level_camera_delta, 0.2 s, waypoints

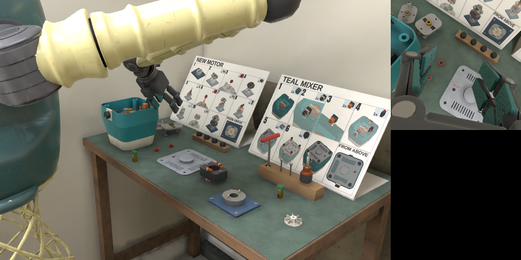R -93 393 1302, 34 77 54, 85 0 -53, 68. Camera 1383, 0 35 94, 100 0 0

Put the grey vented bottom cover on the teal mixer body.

R512508490500518499500
